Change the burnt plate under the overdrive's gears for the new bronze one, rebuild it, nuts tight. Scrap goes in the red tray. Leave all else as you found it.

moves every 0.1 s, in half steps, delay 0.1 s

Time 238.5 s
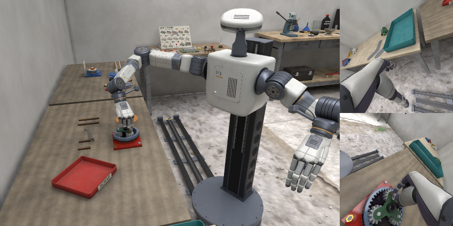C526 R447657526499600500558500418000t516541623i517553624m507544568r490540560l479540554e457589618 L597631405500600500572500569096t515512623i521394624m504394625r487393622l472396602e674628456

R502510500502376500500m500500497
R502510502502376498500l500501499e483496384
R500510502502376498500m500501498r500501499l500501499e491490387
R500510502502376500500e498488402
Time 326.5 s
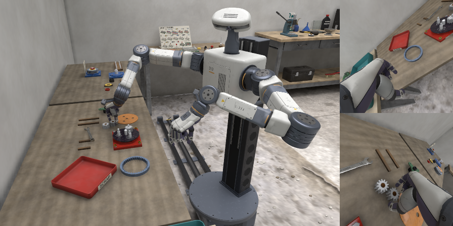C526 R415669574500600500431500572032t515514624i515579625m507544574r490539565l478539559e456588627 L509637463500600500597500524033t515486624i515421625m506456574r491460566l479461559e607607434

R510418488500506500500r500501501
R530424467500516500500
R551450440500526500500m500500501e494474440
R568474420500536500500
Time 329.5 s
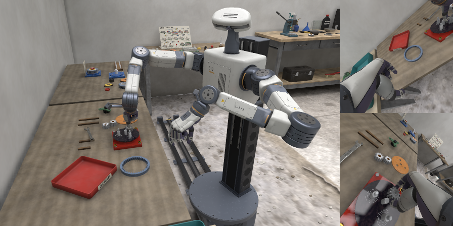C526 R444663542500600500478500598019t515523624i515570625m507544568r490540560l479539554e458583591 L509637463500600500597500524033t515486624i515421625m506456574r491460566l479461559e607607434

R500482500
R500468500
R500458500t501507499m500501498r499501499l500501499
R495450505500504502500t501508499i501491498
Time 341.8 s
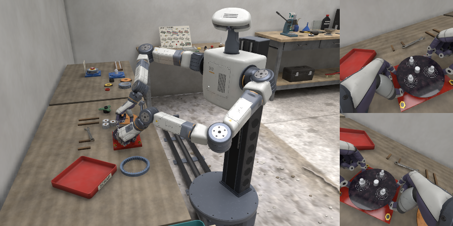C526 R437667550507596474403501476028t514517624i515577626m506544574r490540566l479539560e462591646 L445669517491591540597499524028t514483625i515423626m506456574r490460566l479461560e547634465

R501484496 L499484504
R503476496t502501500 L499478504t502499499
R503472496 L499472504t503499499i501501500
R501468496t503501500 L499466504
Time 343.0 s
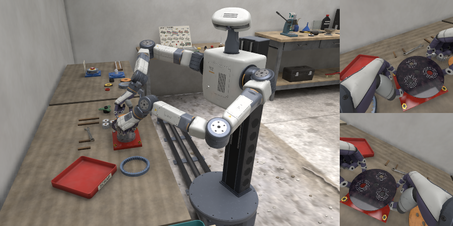C526 R437652549507596474403501476028t514517624i515576625m506544574r490540566l479539560e464584649 L445655517491592539597499525028t514483625i515423626m506456574r490460566l479461560e545627464

Rr500500497l501500497
Ri501494500m500500497
Rt502502500i501497500m500500497r500500497l501500497
R503498496498500500500t502501500i501498500m500500497r500501498l500501498 L499492506
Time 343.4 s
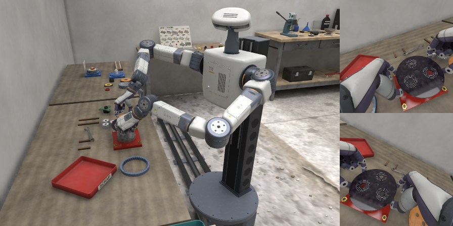C526 R437652549507596474403501476024t513520624i514575625m507544571r490540563l479539557e464584649 L445655517491592539597499524028t515483625i515424626m506456574r490460566l479461560e545627464

R503498496494500499500t502500500i501498500m500500499 L499490506498500500500t505497499
R503498496492498499500t502500500i501499500r499501500l500501501 L499488508494500501500
R501498496492498501500t502500500m500500502r499500501 L499490508494500501500
R503500496494498501500r500500502l500500502 L499490508494500501500t505497500i502502499
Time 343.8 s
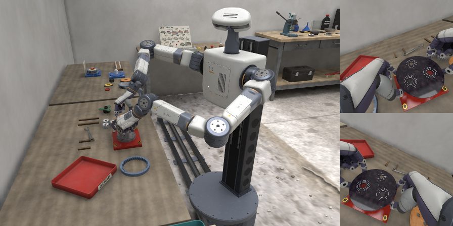C526 R437652549508595471403501476026t513519624i514576625m507544569r490541562l479540556e464585650 L445654517491593537597499525028t515483624i515424626m506456574r490460566l479461560e544627464

R503500494492500499500m500500502 L501490508494500499500e490484500
Rt502500501i501499500m500500502r500500502
R503496496494498501500l500499501 L499492508498502500500i501502500
Rt503500500 Lt502496500i500503500r500500499l500500499
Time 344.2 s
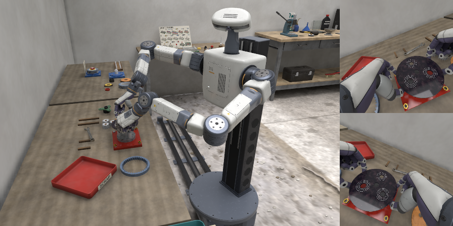C526 R437653549508594468403501477027t512518624i514577625m507544572r490540564l479540557e465586651 L445653517492594534597499525028t515483624i516424625m506456574r490460566l479461560e543624464

Lt501492500i500506500m500500498r500500497l500500497
R503496494m500500501 L501496508t501491499i500508499m500500497l501500497
Lm500500497r500500497
Lt502497500i501504500m500500497r500500497l501499497 B500501500
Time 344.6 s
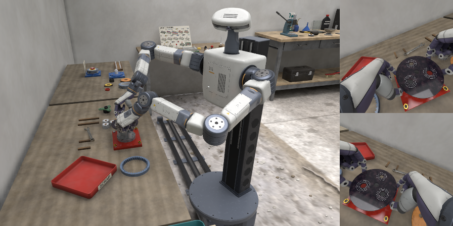C526 R437653549508594467403500476027t512518624i514577625m507544573r490540564l478539558e465587652 L445653517492594533597499525024t513480624i514425625m506456572r490460564l479461557e543624464

Lt503499500i501502500m500500497r500500497 B502507496
Rr500500501 Lt503500500i501501500r500499498l500499498 B506517489
Li501501500m500500499r500499500l500500501 B511530481
Lt503500500m500500501r500499501 B515542475
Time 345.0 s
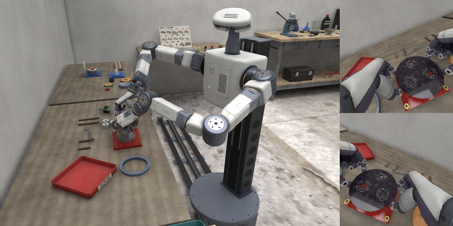C526 R437653548507594466402500478027t512518624i514577625m507544573r490540565l478539558e467587650 L445653516493594533597499523026t512481624i514425625m506456568r490460561l479460555e542624462

Li501501500m500500502r500500502l500501502 B517551469
Lm500500503r500500502 B517558465
R503496494500500500500 Li501500500l500501501 B517563462
Lt503500500m500500502r500500502l500500501 B516563462
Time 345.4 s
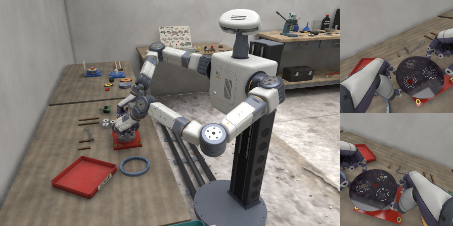C526 R442653539504594466401500487027t512518624i514577625m507544573r490540565l478539558e479587640 L446653506496594534599499514026t512482624i514424625m506456571r490459563l479461557e538624445

B514560464
Lm500500501 B511556466
Ll501500501 B508548471
Lm500500501 B505537478
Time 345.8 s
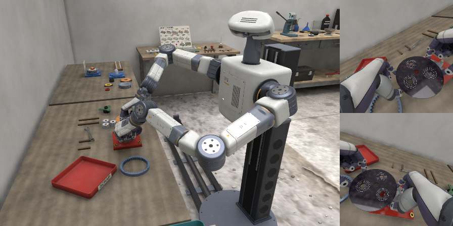C526 R448653529501594467400500498027t512518624i514577625m507544573r490540565l478539558e495587625 L448653496500594534600499503027t512482624i514424625m506456572r490459564l478461558e533624426

B503526485
B501512493
hold
hold
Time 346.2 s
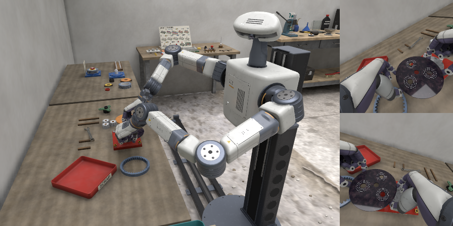C526 R451653526499594467400500502027t512518624i514577625m507544573r490540565l478539558e503587618 L450653493501594534600499499027t512482624i514424625m506457573r490459565l479461558e531624418

hold
hold
hold
R494494487498496502500 L498496498500500502500
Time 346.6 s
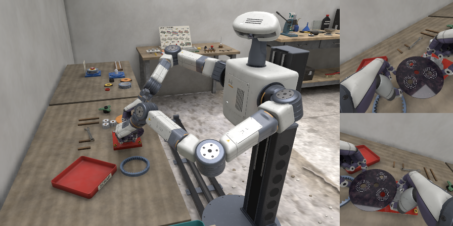C526 R450653527500594466400500502027t512518624i514577625m507544573r490540565l478539558e503587619 L450653494501594534600499500027t512482624i514424625m506457573r490459565l479461558e531624418

R485494479498494502500 L492498488500496502500
R474496465498490500500 L482498475502494500500
R464496451500488500500 L473498459502490500500
R448496434500486500500 L463496443502488500500
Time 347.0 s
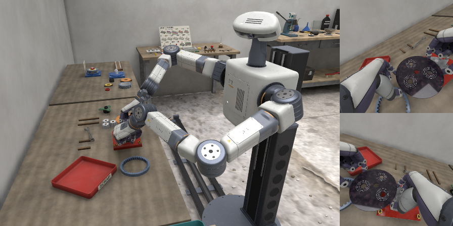C526 R447653523501594466400500498027t512518624i514577625m507544573r490540565l478539558e501586616 L448653490499594534600500503027t512482624i514424625m506457573r490459565l479461558e532624417

R439496420500484502500 L457496432500486500500
R433496416498482502500 L454496427500484500500
R434496414498482502500e454490413 L452496427500482502500
R434496414498482502500 L454496427502482502500
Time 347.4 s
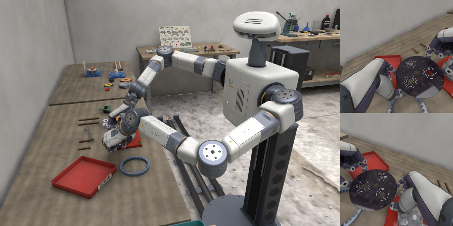C526 R435653508505594466401500487027t513518624i514577625m507544573r490540565l478539558e492585603 L439653476496594534599499513027t512482624i514424625m506457573r490459565l479461558e532623415

R432494411500480502500 L452496427502482502500
R432494411500480502500 L452496425502484500500
R432494411498482502500 L450494426500484502500
R432494411498482502500 L449494428500482502500e486474508
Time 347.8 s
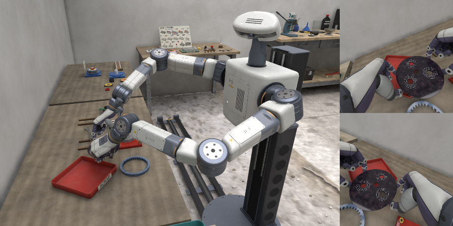C526 R421653493509594468403501475027t513518624i514577625m507544573r490540565l478539558e484585585 L429653460492594534597499525027t512482624i514424625m506457573r490459565l479461558e532621415

R434496412498482502500 L451498431500482502500
R436504414500482502500 L453504431500484502500
R443518419500484502500 L458518438500486500500
R463538443498488502500 L470534460500490502500
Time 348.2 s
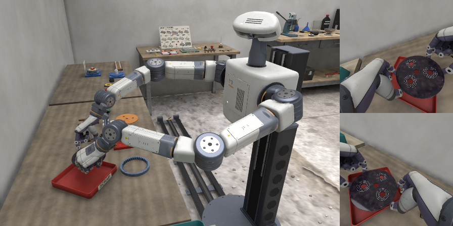C526 R408654477513594469407501464027t513518624i514577625m507544573r490540565l478539558e480593564 L420655446488594532593499536027t512482624i514424625m506456573r490459565l479461558e529617417

R485550469 L485546483500494502500
R498544489 L496542501
R501526494 L497524508
R503510494 L499510506
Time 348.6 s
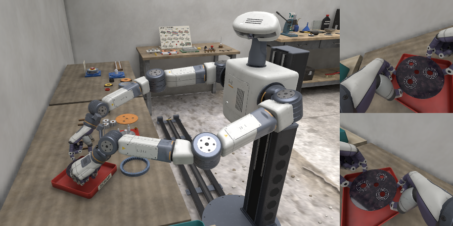C526 R404663472514594468408500461027t513518624i514577625m507544573r490540565l478539558e481602551 L417663441487594531592500539027t512482624i514424625m506456573r490459565l479461558e528619421

hold
L499496506
hold
hold
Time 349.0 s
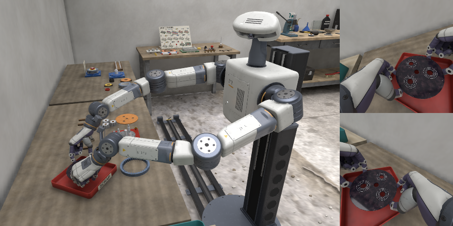C526 R404664472513594468408500461027t513518624i514577625m507544573r490540565l478539558e481604551 L417665441487594531592500540027t512482624i514424625m506456573r490459565l479461558e528620421

hold
hold
R505504495500500500500 L501500506
R507512497 L501510508502502500500
R507524497 L501522508
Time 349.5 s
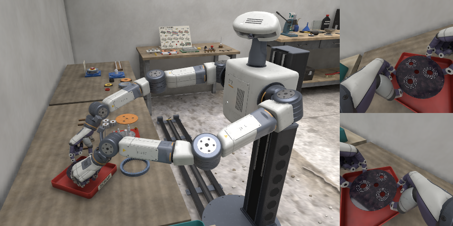C526 R404665472513594469408500461027t513518624i514577625m507544573r490540565l478539558e481604551 L417666441487594531592500540027t512482624i514424625m506456573r490459565l479461558e528620421

R505530497 L499528508
R505528495 L499526506
R505522495 L499520506
R505514493 L499512506
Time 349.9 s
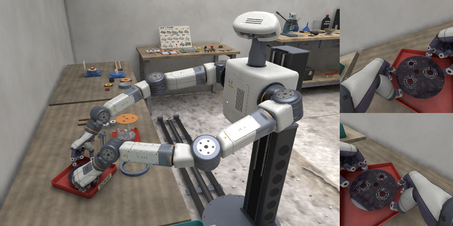C526 R405671472513594469408500461027t513518624i514577625m507544573r490540565l478539558e482607550 L417671441487594532592499539027t512482624i514424625m506456573r490459565l479461558e528622423

R503510494 L499508506
L499502506
R503500494
hold
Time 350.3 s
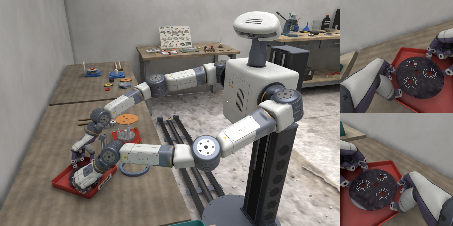C526 R405673472513594469408500461027t513518624i514577625m507544573r490540565l478539558e482609549 L417673441487594532592499539027t512482624i514424625m506456573r490459565l479461558e528623423

hold
R503498496 L499502504
R500498498 L500502500
R500498500 L502502498
R500498502 L503500496
R499498504 L503500496m500500499
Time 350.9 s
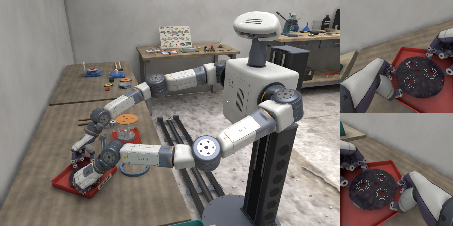C526 R405673473513594469408500461027t514518624i514577625m507544573r490540565l478539558e482609549 L418673441487594532592499539027t514482624i515424625m506456573r490459565l479461558e529623423

R497496504 L503500494t501499500i500501500
R497498506l501500501 L503500494
R497500506t500499500i500501500m500500501r500500501 L501502492t500501500i500499500m500500502r500500501l500500501
R497502506l500500501
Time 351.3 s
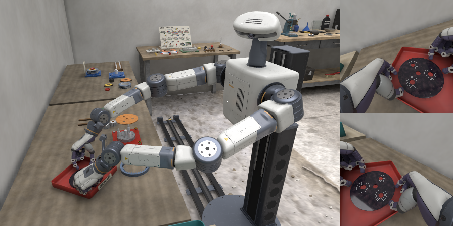C526 R405672473513594468408500461027t515518624i515576625m507544573r490540565l479539559e482609550 L418673440487594532592500539026t515482624i515425625m506456572r490459565l479461558e529624422

L501500496
hold
R500498500
R500490500 L500492500t499501501
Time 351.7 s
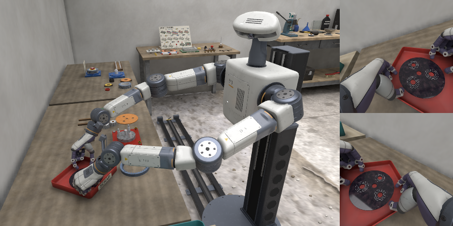C526 R404673474513594468408500461028t515517624i515577625m507544574r490540566l478539559e482609550 L418673440487594532592500539027t516482624i515424625m506456574r490459566l479461559e529624422

R500480500 L500480500
R500464500 L500462500
R500450500 L500450500
R500438500 L500438500
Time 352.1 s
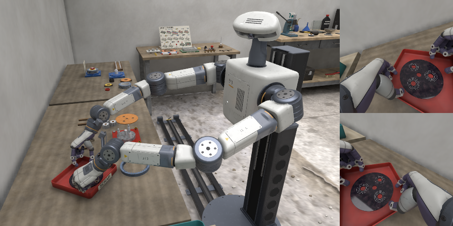C526 R404668474513594468408500461028t515517624i515577625m507544574r490540566l478539559e482607551 L418668440487594532592500539028t515483625i515424625m506456574r490459566l479461559e529623421

R502438500 L500436500e497468483
R500448500 L500448500
R500466500 L500466500t500500499
R500484500 L500484500
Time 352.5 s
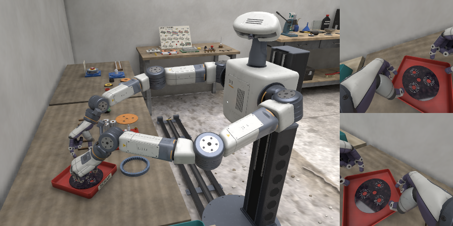C526 R404657474513594468408500461028t515517624i515577625m507544574r490540566l478539559e481600554 L418657440487594532592500539028t515483625i515424625m506456574r490459566l479461559e529617418

hold
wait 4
L500502502
hold
hold
